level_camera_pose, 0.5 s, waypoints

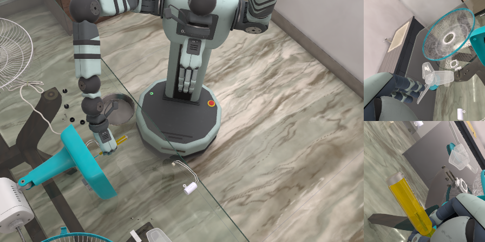R -150 1081 497, -11 99 0, 56 7 -83, 0, tips 14 33 103, 15 40 103, 5 39 51, -9 36 47. L 83 710 569, 0 100 0, 13 0 99, 81, tips 13 10 103, 18 -89 104, 3 -89 105, -11 -90 102. Camera 1133, 9 86 51, 99 -11 0
R463770374489599500556507417000t500500500i500500500m500500500r500500500 L521677392500600500513500599081t500500500i500500500m500500500r500500500

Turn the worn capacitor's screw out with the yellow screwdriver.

R461770375466589530553544427000t502527486i505479487m500499502 L521678392
